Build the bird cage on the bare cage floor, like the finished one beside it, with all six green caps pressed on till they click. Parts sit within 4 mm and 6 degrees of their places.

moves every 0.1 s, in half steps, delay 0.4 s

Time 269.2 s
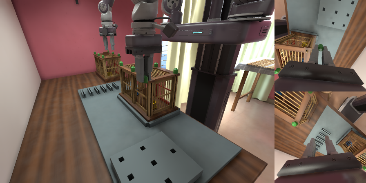C525 R453523468499600500597501476034e496411464 L506532348500600499414499448017e543416360

L504508501
L503504500
hold
hold
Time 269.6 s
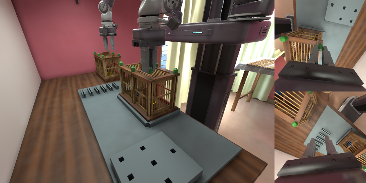C525 R453523468499600500597501476034e496411464 L511530359500600499414500449017e545413366

hold
hold
L503500500
L504504501
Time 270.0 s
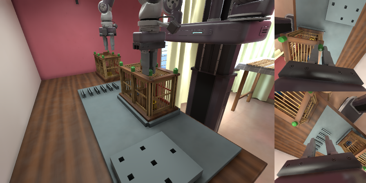C525 R452523468499600500597501476034e496411464 L511532359500600500414500449017e545414366

L504508501
L503510500
L501512498
L503512500
hold
